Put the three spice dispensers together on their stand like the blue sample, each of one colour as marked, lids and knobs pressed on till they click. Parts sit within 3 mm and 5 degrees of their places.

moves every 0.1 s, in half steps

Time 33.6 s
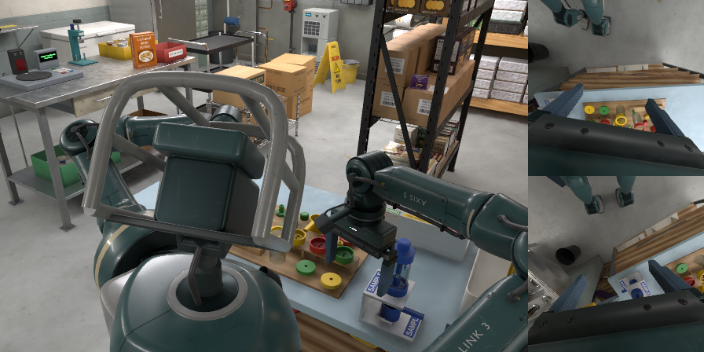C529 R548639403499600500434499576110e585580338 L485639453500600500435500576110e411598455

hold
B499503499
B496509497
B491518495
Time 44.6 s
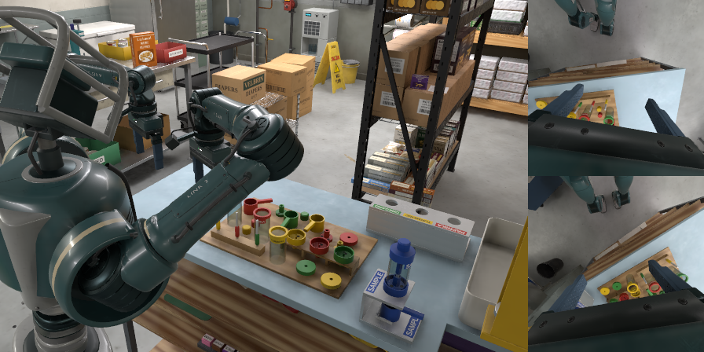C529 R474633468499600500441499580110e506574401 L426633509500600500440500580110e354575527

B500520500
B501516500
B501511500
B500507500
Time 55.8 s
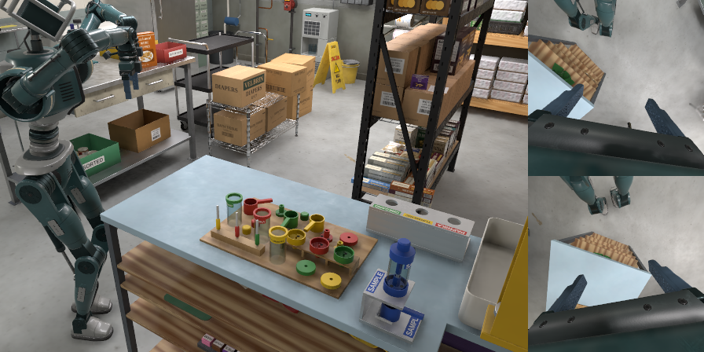C529 R378633656500600501498499600110e365574583 L363633717500600500497500600110e314574774

B524539489
B524539489
B524539489
B524540489
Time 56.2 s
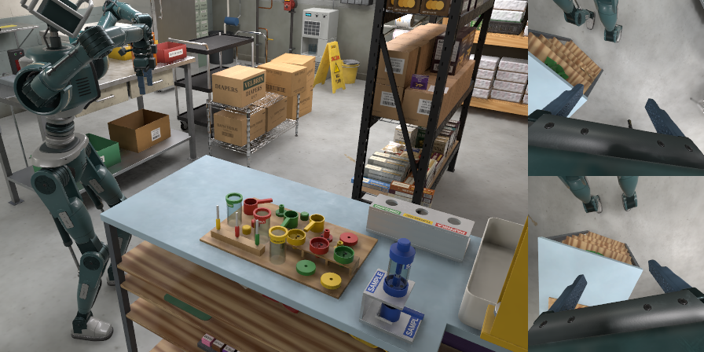C529 R388633671500600501501499600110e373574597 L375633732500600500500500600110e328574790

B525541488
B525541488
B525540488
B525540489
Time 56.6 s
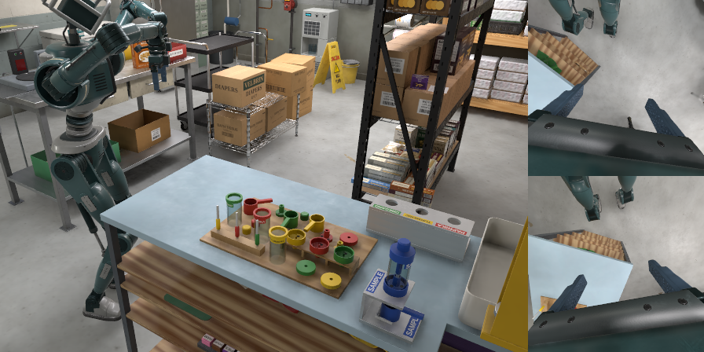C529 R399633685500600501505499600110e381574612 L388633747500600500504500600110e343574807

B525541489
B525541489
B524540488
B524540488
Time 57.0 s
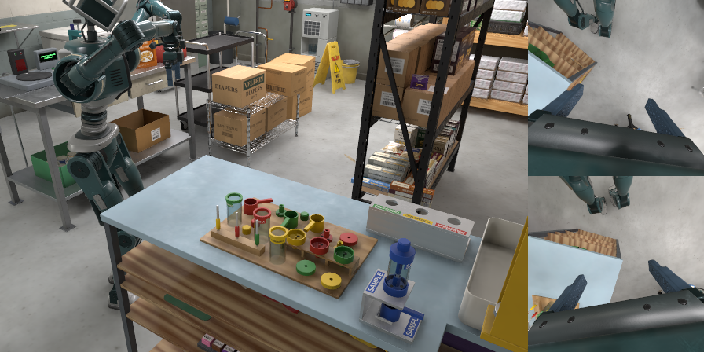C529 R411633699500600501508499600110e390574627 L402633761500600500507500600110e359574823

B524540489
B524539489
B524538489
B523537489
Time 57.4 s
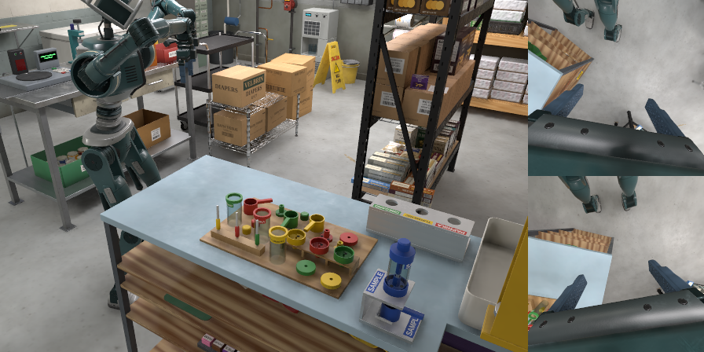C529 R422633712500600501512499599110e399574641 L415633774500600500511500599110e375574838

B522536490
B522536490
B521535490
B521534490
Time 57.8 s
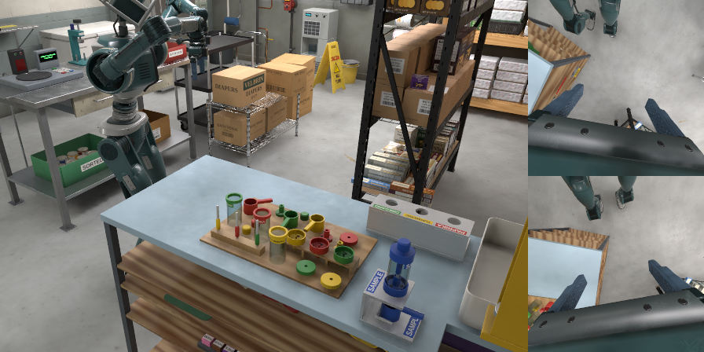C529 R433633724500600501515499599110e408574653 L428633786500600500514500599110e390574851

B520533491
B519532491
B518530491
B518528492
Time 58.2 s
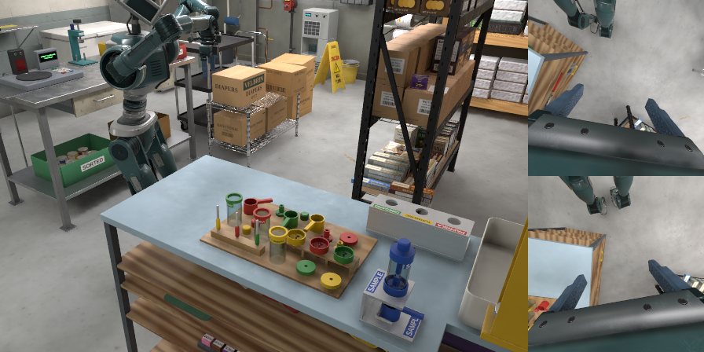C529 R443633734500600501517499598110e416574664 L440633796500600500517500599110e403574862

B517527493
B515526493
B514525493
B514523493
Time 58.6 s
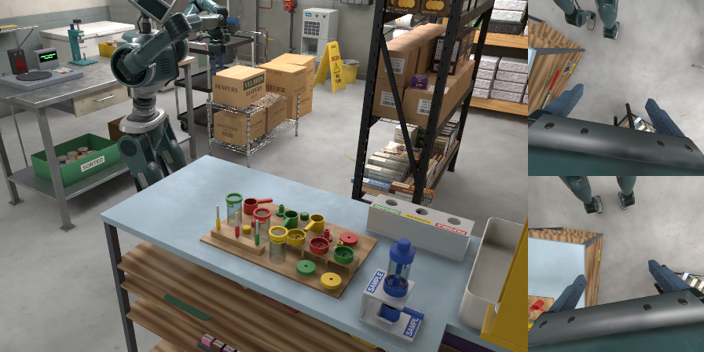C529 R451633742500600501520499598110e423574673 L450633804500600500519500598110e414574871

B513521494
B512519495
B511517495
B509516495
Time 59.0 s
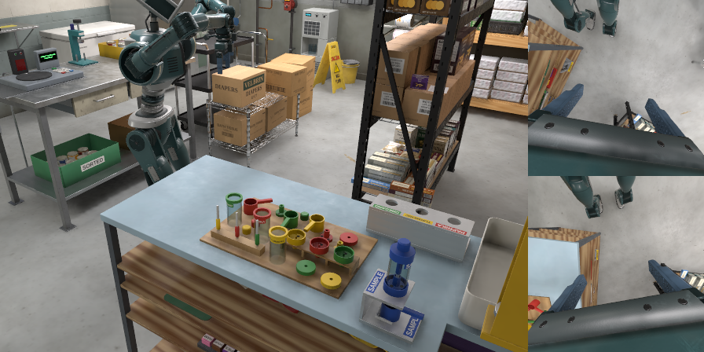C529 R458633748500600501521499598110e428574679 L457633810500600500520500598110e423574877

B508514496
B507512497
B506510497
B505508497
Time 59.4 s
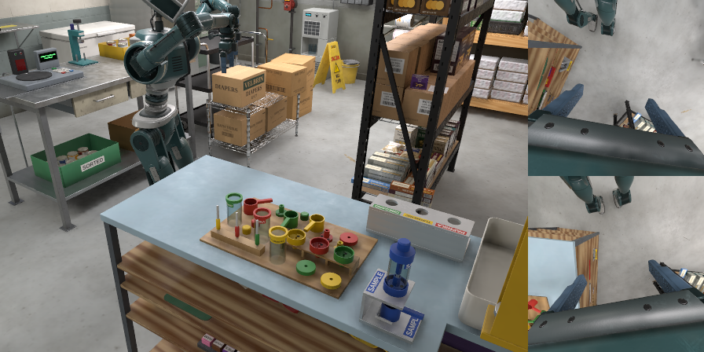C529 R462633751500600501522499597110e431574683 L462633814500600500521500598110e428574881

B504506498
B503505499
hold
B502502499
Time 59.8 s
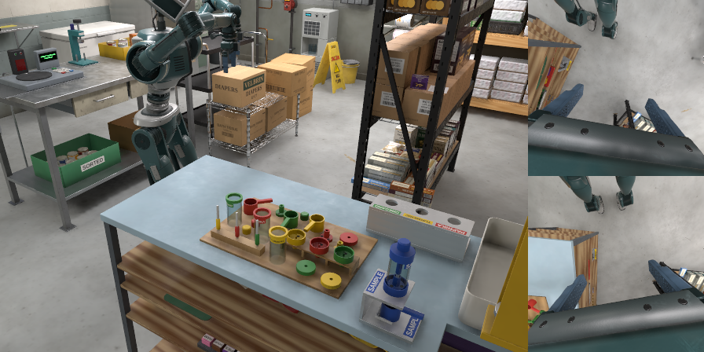C529 R464633753500600501523499597110e433574685 L464633815500600500522500598110e430574883

B505504497
B512509492
B520514487
B526519483
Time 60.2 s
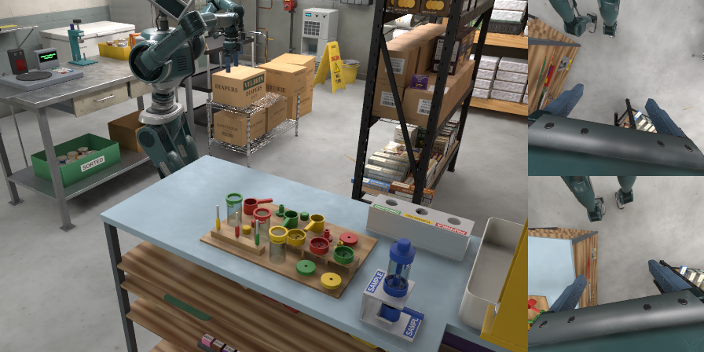C529 R468633753500600501525499597110e436574686 L470633816500600500524500597110e438574884

B532523480
B537526476
B542529473
B546532471
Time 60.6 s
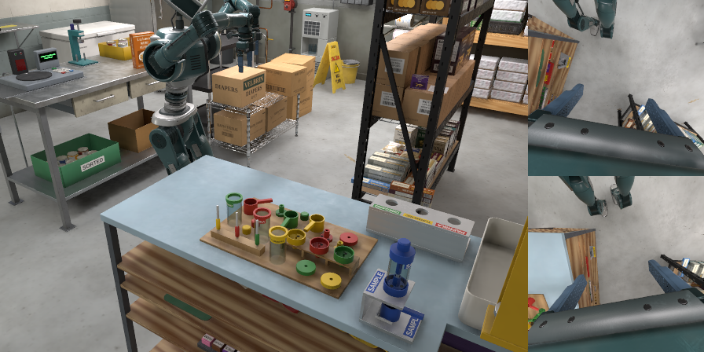C529 R484633754500600501532499595110e448574689 L490633816500600500531500595110e464574886

B548534470
B550535468
B551535467
B551535467
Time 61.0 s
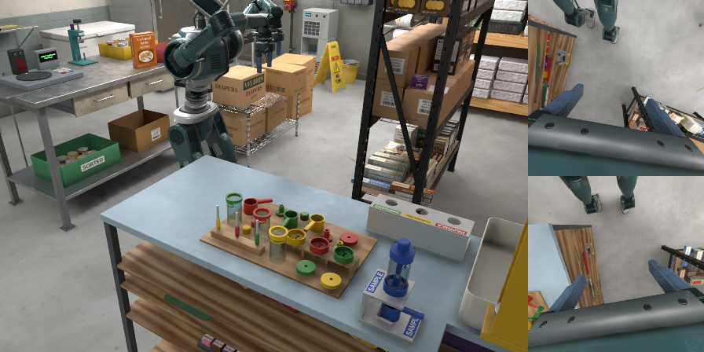C529 R504633754500600501539499592110e464574692 L515633815500600500538500592110e499574887

B550535469
B548533470
B545531471
B540528474
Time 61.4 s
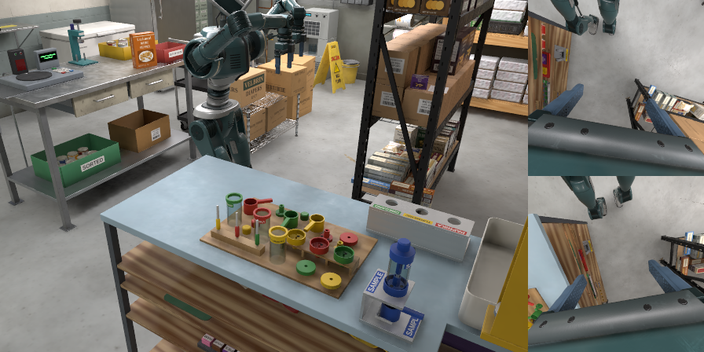C529 R528633750500600501549499587110e480574693 L546633810500600500548500588110e532574884

B535526477
B530522480
B525518484
B518513489
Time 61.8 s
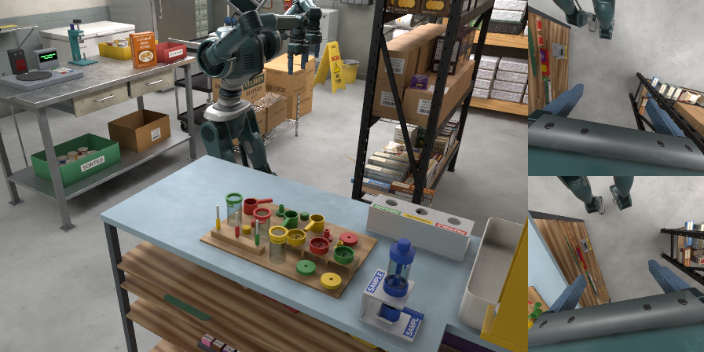C529 R542633748500600501554499584110e490574694 L564633806500600500553500585110e555574881

B511508493
hold
B504500499
B508500498
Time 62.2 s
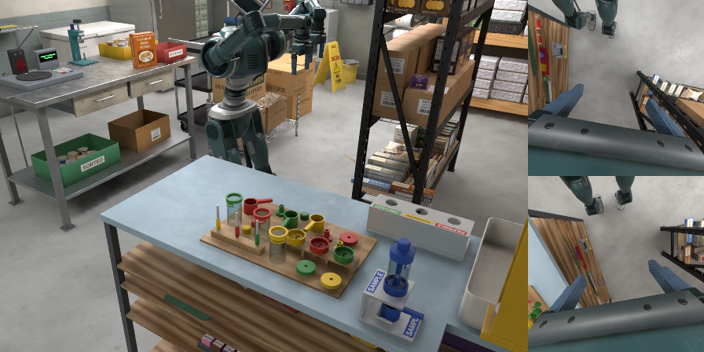C529 R545633747500600501555499583110e493574693 L567633805500600500554500584110e559574880

B515501497
B522502495
B529502494
B534502493
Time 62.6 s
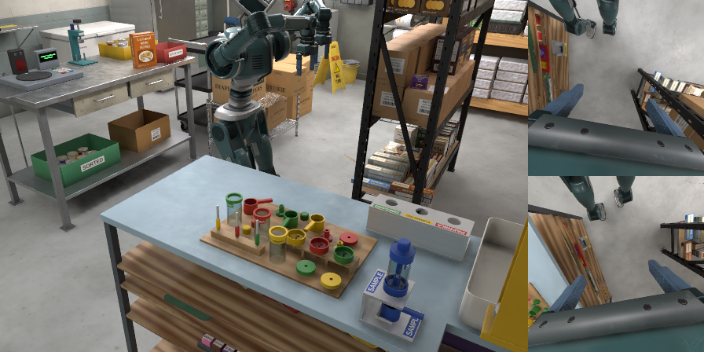C529 R552633741500600501556499583110e499574689 L575633800500600500555500583110e568575874

B540502492
B545503491
B550503490
B554503489
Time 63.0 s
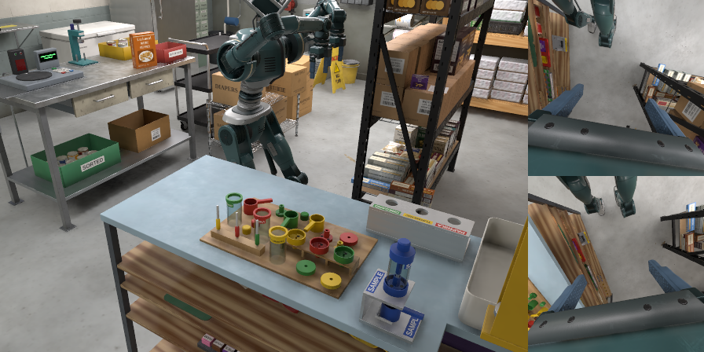C529 R565633731500600501558499581110e513574678 L589633789500600500557500582110e587575862

B558503488
B562504487
B565504486
B568503486
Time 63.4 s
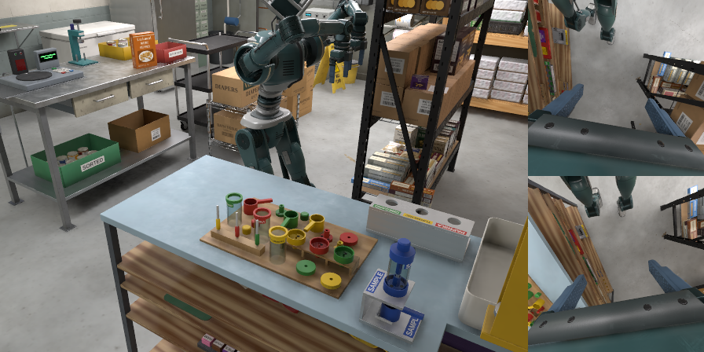C529 R588633713500600501561499579110e531574663 L614633769500600500561500579110e612574844

B570503485
B572504485
B573504485
B573504485
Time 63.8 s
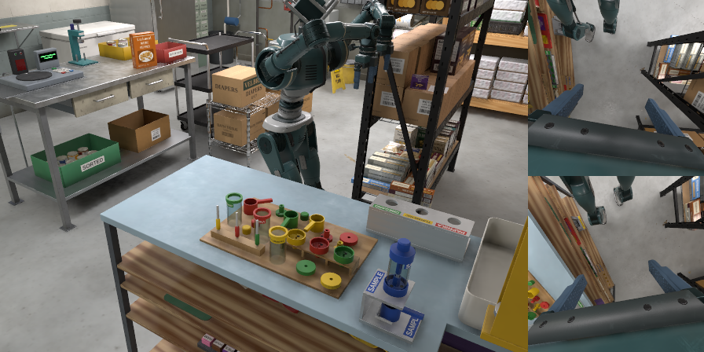C529 R611633691500600501565499576110e552574645 L639633747500600500564500577110e641574822

B573504485
B573504485
B572503485
B570503485
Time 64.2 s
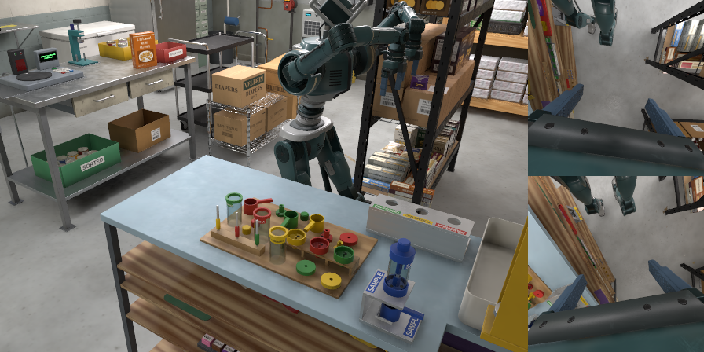C529 R633633669500600501568499573110e572574625 L664633723500600500568500574110e669574798

B568504486
B565504486
B562503487
B558503488
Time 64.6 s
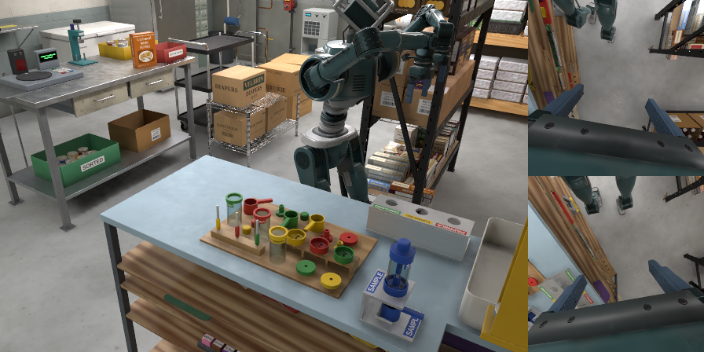C529 R652633648500600501571499570110e590574607 L686633701500600500571500571110e694574776

B554503489
B550503490
B544503491
B539502492
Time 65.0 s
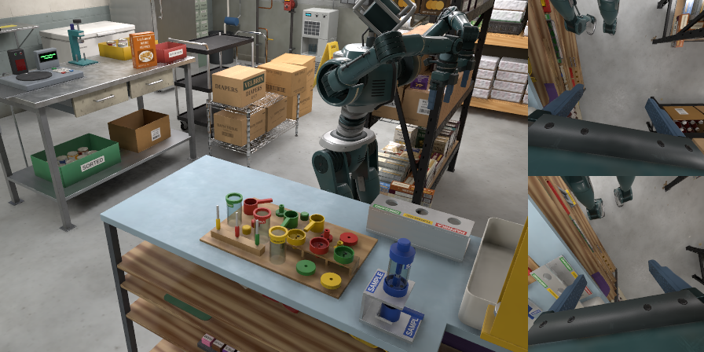C529 R667633631500600501573499568110e603574592 L702633683500600500573500568110e712574758

B533502493
B528502494
B522501495
B515501497
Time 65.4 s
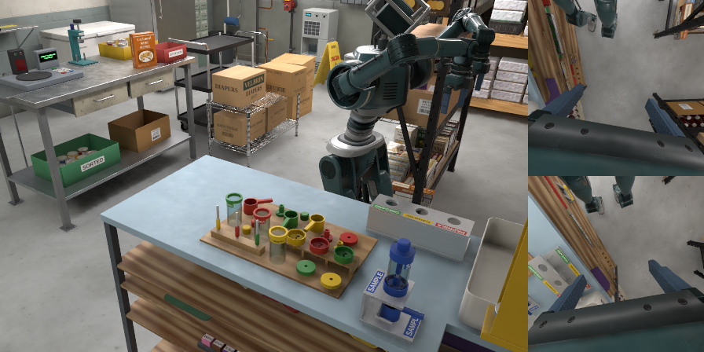C529 R674633621500600501575499566110e610574584 L711633672500600500574500567110e722574747

B509501498
hold
hold
hold
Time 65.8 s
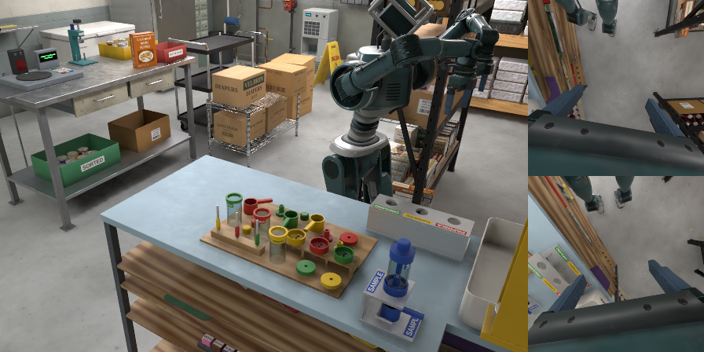C529 R676633620500600501575499566110e611574582 L712633671500600500574500567110e724574745

hold
hold
hold
hold
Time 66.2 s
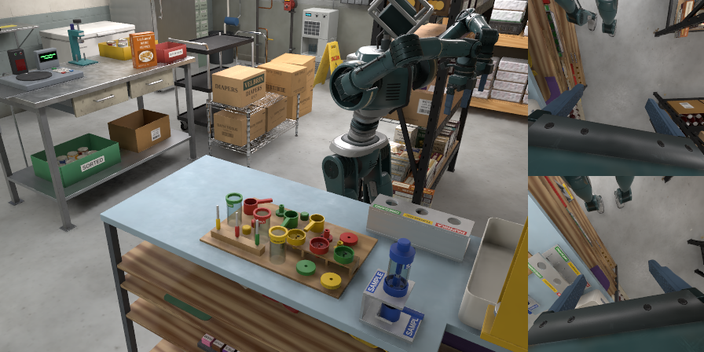C529 R676633620500600501575499566110e611574582 L712633671500600500574500567110e724574745

R500502504502502500500
R500504508506506500500
R501506512512508499500
R501506516516510499500
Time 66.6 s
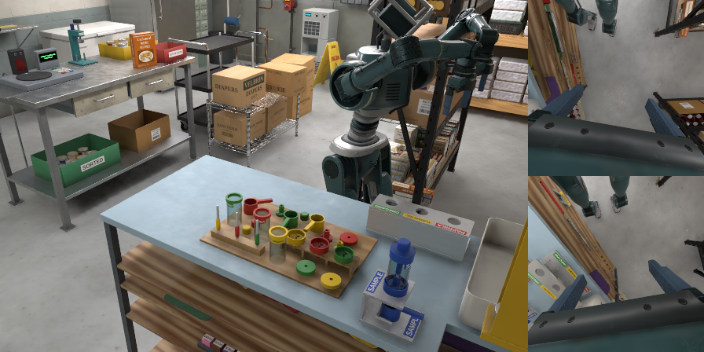C529 R676634622501600507578495563110e611575581 L712633671500600500574500567110e724574745

R501508520518514501500e496508492
R502508526522520501500e494508492
R504508530528524500500e491512487
R504506534532526500500e491518483
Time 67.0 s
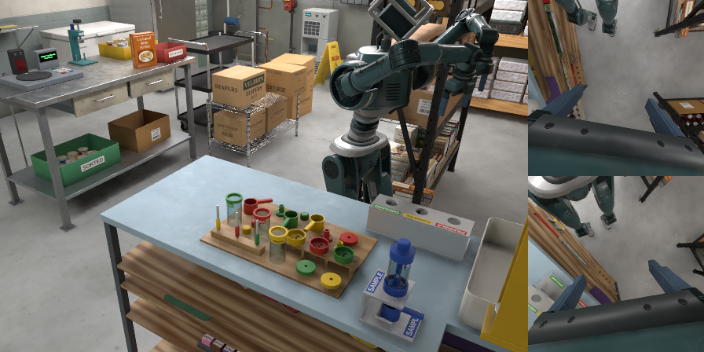C529 R676636628503597524586485548110e610577579 L712633671500600500574500567110e724575745

R506504536534530502500e491520483
R508500538538536506500e491524483
R512496539543540507500e489526481
R516492537547544509500e487528479
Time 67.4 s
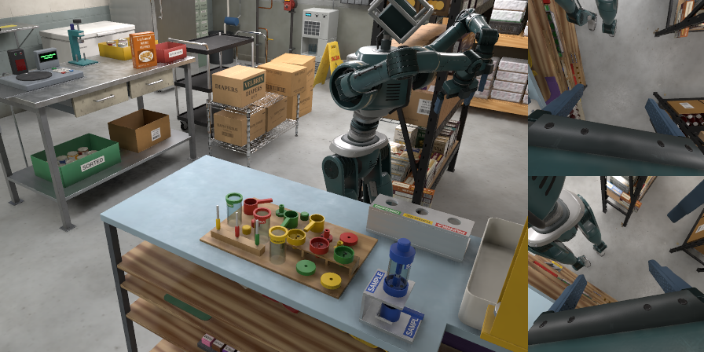C529 R679635636509586550596480517110e608582575 L712633671500600500574500567110e724575745

R520486535551548513500e485530477
R526480531553550517500e485532479
R533474522555554519500e483532479
R539470514559558523500e481534479
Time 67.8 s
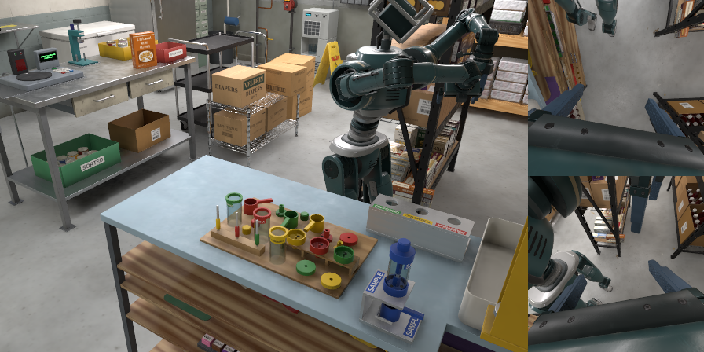C529 R684632641522566572597491478110e604588571 L712633671500600500574500567110e724575745

R544466501562560526500e479532481
R551464489564562530500e481532483
R559464474564564532500e481528485
R564466460564566532500e481524487
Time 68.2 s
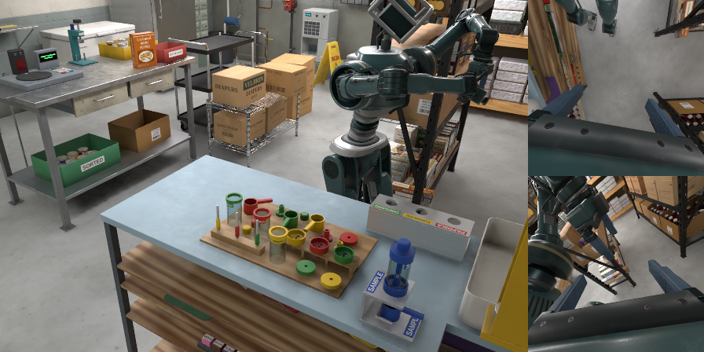C529 R695624639547537580575531442110e600595567 L712633671500600500574500567110e724575745

R565472444564568532500e481520489
R566478430564568534500e488516493
R565486418562568534500e492508496
R563492410558568533500e494502498
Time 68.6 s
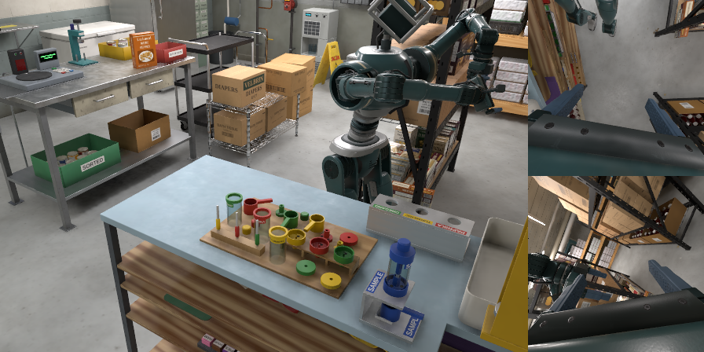C529 R711619622580517557523579444110e597598565 L712633671500600500574500567110e724575745

R556500404554568533500
R546510401550568535500
R534520402544568535500e508482508
R518530405540568536500e506482508
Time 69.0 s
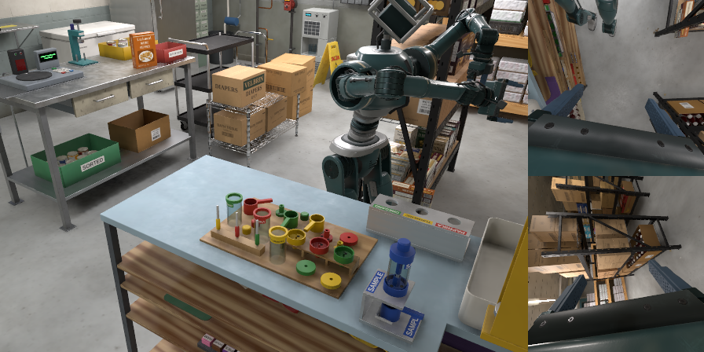C529 R720622601595526519479595476110e598595566 L712633671500600500574500567110e724574745

R503542410538566540500e509476510
R485548415537566544500e511472513
R466552428533566546500e511470515
R444558441531566550500e509468515
